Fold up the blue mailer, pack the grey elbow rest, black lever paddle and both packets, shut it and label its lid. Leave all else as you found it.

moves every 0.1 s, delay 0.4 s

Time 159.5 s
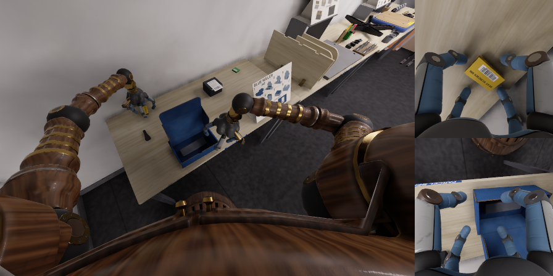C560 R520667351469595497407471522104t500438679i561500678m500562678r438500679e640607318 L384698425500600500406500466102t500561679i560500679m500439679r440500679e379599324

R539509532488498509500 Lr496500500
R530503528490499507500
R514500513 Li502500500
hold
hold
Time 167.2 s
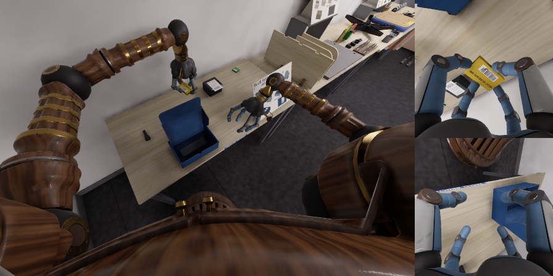C561 R547669370451582470413459529104t500438679i561500678m500562678r438500679e645607308 L476634413497599511429506430045t500537678i548500678m500473678r454500678e397570341

L546482477502494499500e534490509
L543486471501494499500
L538489469501495500500
L522495479501497500500r514499496
L506498492
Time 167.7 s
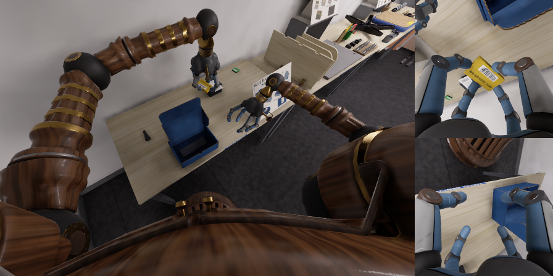C561 R547669370451582470413459529104t500438679i561500678m500562678r438500679e645608309 L502623404495599513438507422045t500537678i548500678m500472678r454500678e415564346

hold
hold
hold
hold
L507502477501498500500
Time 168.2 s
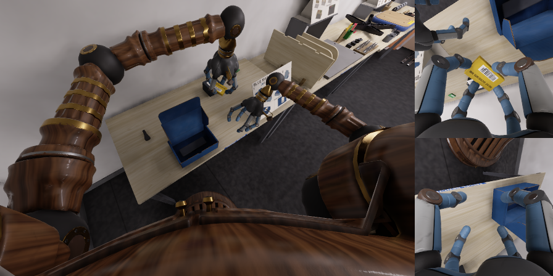C561 R547668370451582470413459529104t500438679i561500678m500562678r438500679e645607309 L515620394494599515443509418045t500537678i548500678m500472678r454499678e422563348

L512507456501495500500e502507500
L506514448502494500500e496510499
L495520450502493500500e491514498
L486525452501493500500e485514497
L480526455500494500500e479500496
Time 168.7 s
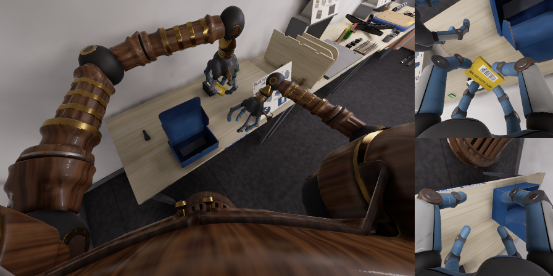C561 R547668370451582470413459529104t500438679i561500678m500562678r438500679e645607308 L516620391494599515444509417045t500537678i548500678m500472678r454499678e422564347

L476527457500494500500e478500495
L475527458501494500500e478511494
L474530460501494500500e480519493
L473529462500494500500e480519492
L472530463500494501500e480519492
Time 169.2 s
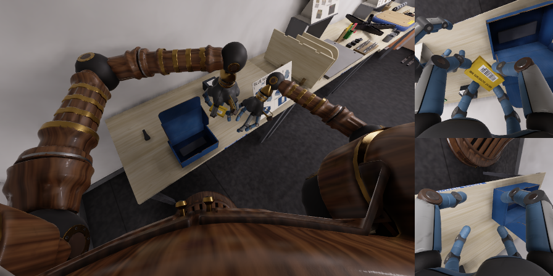C561 R547668370451582470413459529104t500438679i561500678m500562678r438500679e645607309 L514632365492598518455513412045t500537678i548500678m500472678r454499678e415567346

L471531463501494501500
L471530465501494500500
L471531467501494500500
L471533474501494500500e480521486
L474533486500494500500e479517486
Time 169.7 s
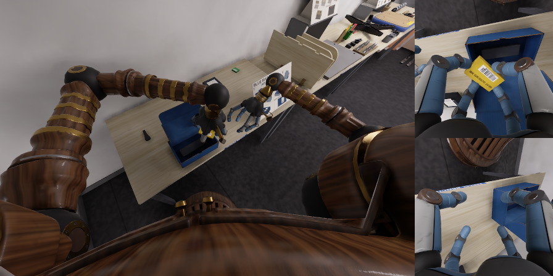C560 R547669370451582470413459529104t500438679i561500678m500562678r438500679e645607309 L498650342490597520466515407045t500537678i548500678m500472678r454499678e401578341

L485528512497497499500e480510488
L493524535494499497500e482505489
L490527541492500496500e477516483
L484533533493500495500
L484536522495500496500
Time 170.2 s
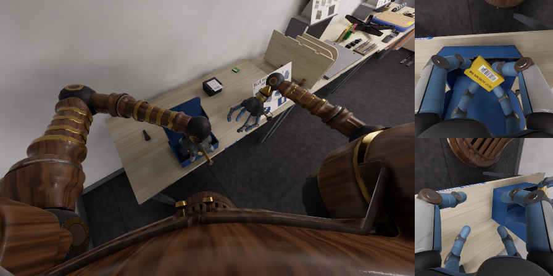C560 R547668371451582470413459529104t500438679i561500678m500562678r438500679e645607309 L484668331488597520477517404045t500537678i548500678m500472678r454499678e389589334

L489533513497500497500
L495524506498500498500
L498515501499500498500
L500507499
Li486499496m499511495r515500495
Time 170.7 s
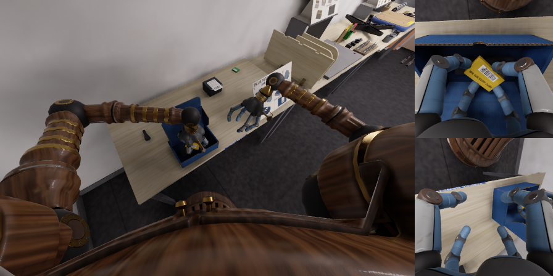C561 R547668370451582470413459529104t500438679i561500678m500562678r438500679e646607309 L478686347494600508478506403045t500537678i548500678m500472678r454499678e381598326

hold
hold
hold
L499499499
L499499500
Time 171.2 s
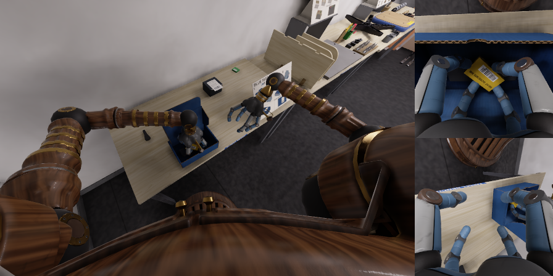C560 R547668370451582470413459529104t500438679i561500678m500562678r438500679e645607309 L477692348497600506478505403045t500537678i548499678m500472678r454499678e380601324

hold
L499499499
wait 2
Lt500494498i490500498m500508497r511500497
Lt500498499i496500499m500503499r504500499
Lt500501500i501500500m500499500r499500500
Lt500501500r499500500
Lt500502500i502500500m500498500r498500500
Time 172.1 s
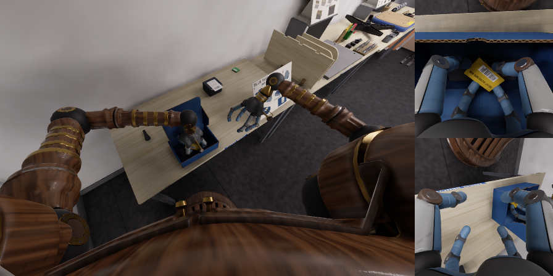C560 R547668370451582470413459529104t500438679i561500678m500562678r438500679e645607309 L477692349497600506478505403045t500537678i548499678m500472678r454499678e379601324

Lt500502500i502500500m500498500r498500500
Lt500508500i506500500m500493500r494500500
Lt500513500i511500500m500481500r489500500
Lt500517500i516500500m500473500r485501500
Lt500518500i518501500m500472500r482501500
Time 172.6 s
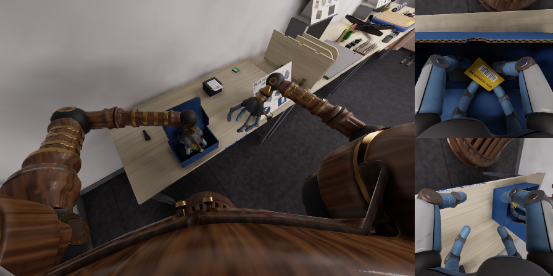C560 R547668370451582470413459529104t500438679i561500678m500562678r438500679e645607309 L477692349497600506478505403050t500539678i551499678m500469678r451499679e379601324

Li512501500m500481500r488501500
Li505500500r495500500
L499497499i499500500r501500500
L501483496501500501500i497500500r504500500e502489506
L504467492503500502500i496500500e504482510
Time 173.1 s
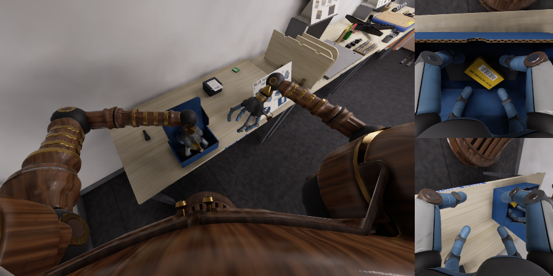C560 R547668370451582470413459529104t500438679i561500678m500562678r438500679e645607309 L477692349497600506478505403099t500560678i569500679m500441679r434500679e379601324

L511460482505500503500i495500500e511481514
L516461472506500504500
L514466463507500505500
L509471459507500505500
L508468467504502503500e521489514
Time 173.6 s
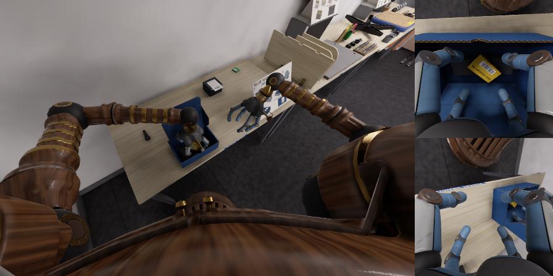C561 R547668370451582470413459529104t500438679i561500678m500562678r438500679e646607309 L480680345494599510478509403109t500564678i568500679m500436678r434500679e381594328

L508462481501504502500
L503455497499505501500
L497451508498506500500
L491450515498506500500e487468499
L488451518498506500500e485465497
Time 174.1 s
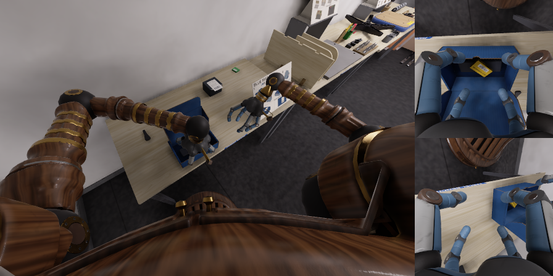C560 R547668371451582470413459529104t500438679i561500678m500562678r438500679e645607309 L485663329489597520475517405109t500564678i565500679m500436678r435500679e390590334

L485453520498506500500e479470493
L482454521497506500500e478473490
L479456523498505500500e477475488
L476459525498505500500e476474486
L473462527498506500500e474461482
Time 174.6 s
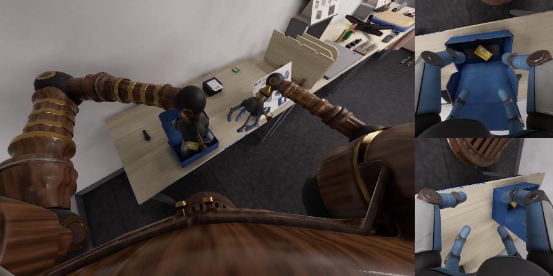C560 R547668370451582470413459529104t500438679i561500678m500562678r438500679e645607309 L482637336491598519464514408109t500564678i565500679m500436678r435500679e387575336

L470465528498506500500e474458479
L467470529499506500500e473459475
L464476530499506499500e476472475
L460484531498505499500
L458494531498505500500
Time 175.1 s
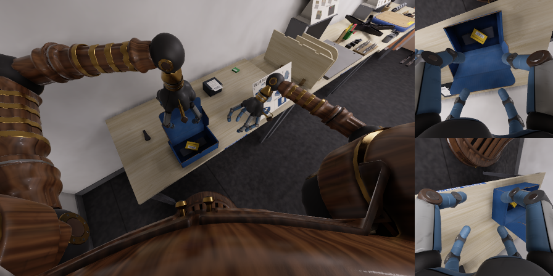C561 R547669370451582470413459529104t500438679i561500678m500562678r438500679e645608309 L470615350493599515454510412109t500564678i565500679m500435678r435500679e374558328

L457506528499506500500
L457514525499506500500e481514482
L458523520499505500500e483517483
L460529516499505500500e484522484
L462535512499506500500e486524484
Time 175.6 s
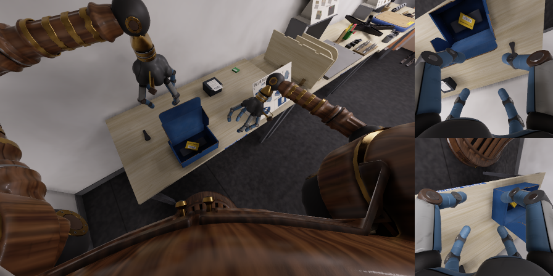C560 R547669371451582470413459529104t500438679i561500678m500562678r438500679e646607309 L447607368496599511443507418109t500564678i565500679m500435678r435500679e358550313

L465538509499506500500e488524486
Re498498502 L468541506499506500500e489525486
L470542503499505501500e491522487
L472546499499505501500e492525487
L474545498499506500500e492526485
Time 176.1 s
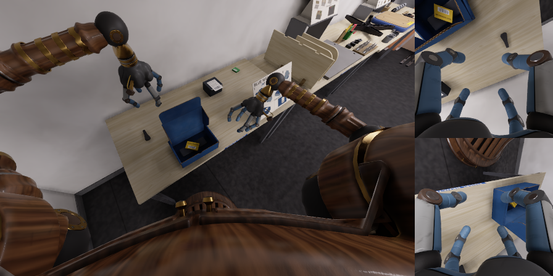C561 R547668370451582470413459529104t500438679i561500678m500562678r438500679e646607309 L426623377498600508434505425109t500564678i565500679m500435678r435500679e349560303

L476545497499506500500e493525485
L477547495499506500500e496533486
L478548493499506500500
L481547492499505500500
L482547491498505500500
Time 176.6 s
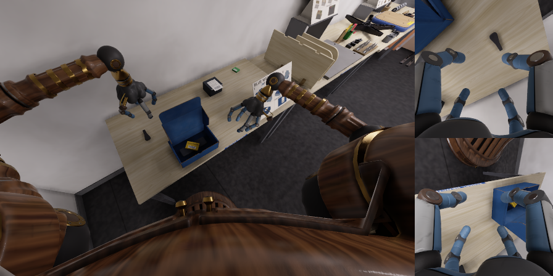C560 R547669370451582470413459529104t500438679i561500678m500562678r438500679e646607309 L411649378499600505426503433109t500564678i565500679m500435678r435500679e344574295

L484549491498506500500e501522491
L487549491499506500500e503522493
L490546492499505500500e505522496
L495528495e504513499
L499508498500501500500
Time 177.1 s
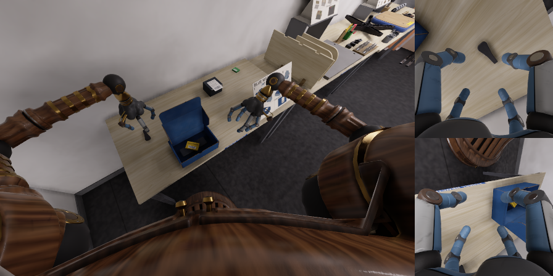C560 R547668371451582470413459529104t500438679i561500678m500562678r438500679e646607309 L401676374500600501419501441109t500564678i565500679m500435678r435500679e343590287

hold
hold
hold
hold
L499511498500499500500
